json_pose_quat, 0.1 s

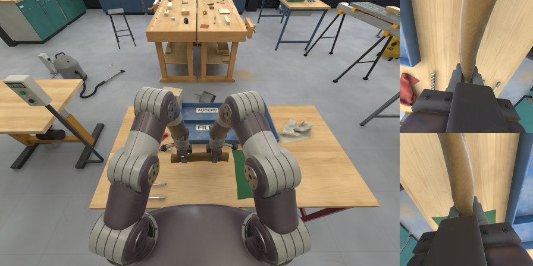R 435 -79 913, 1 0 -100, 100 2 1, 28. L 429 84 914, 0 0 -100, -100 -1 0, 23. Base. Head 0 52. Camera 18 0 1669, 61 0 -79, 0 -100 0
{"right": {"position": [0.435, -0.079, 0.913], "rotation": [0.003, 0.701, 0.713, 0.002], "gripper": 0.028}, "left": {"position": [0.429, 0.084, 0.914], "rotation": [0.001, 0.712, -0.702, 0.000], "gripper": 0.023}, "base": [0.000, 0.000, 0.000], "head": [0.000, 0.909]}

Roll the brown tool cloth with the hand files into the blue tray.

{"right": {"position": [0.436, -0.079, 0.915], "rotation": [0.001, 0.702, 0.712, 0.001], "gripper": 0.018}, "left": {"position": [0.430, 0.083, 0.917], "rotation": [0.001, 0.711, -0.703, 0.000], "gripper": 0.014}}
